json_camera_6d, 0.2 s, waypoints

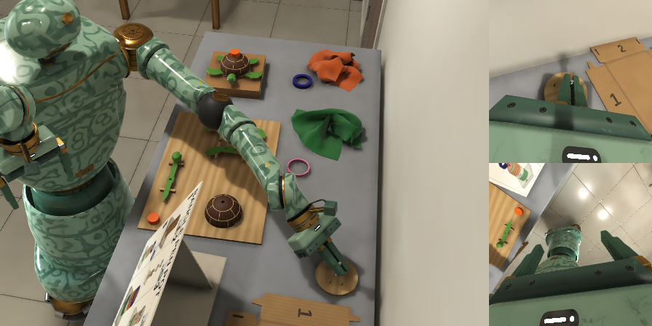R -407 46 1058, 0 67 74, -74 50 -45, 110. L 208 228 1144, 60 80 6, -68 55 -48, 4. Base. Camera 1047, 0 -67 -74
{"right": {"position": [-0.407, 0.046, 1.058], "rotation": [0.678, 0.544, -0.495, -0.735, 0.503, -0.454], "gripper": 0.110}, "left": {"position": [0.208, 0.228, 1.144], "rotation": [0.414, -0.249, -0.875, -0.682, 0.552, -0.480], "gripper": 0.004}, "base": [0.000, 0.000, 0.000]}

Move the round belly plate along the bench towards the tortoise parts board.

{"right": {"position": [-0.406, 0.046, 1.057], "rotation": [0.678, 0.543, -0.495, -0.735, 0.503, -0.454], "gripper": 0.110}, "left": {"position": [0.208, 0.200, 1.128], "rotation": [0.413, -0.252, -0.875, -0.683, 0.550, -0.481], "gripper": 0.001}, "base": [0.000, 0.000, -0.001]}
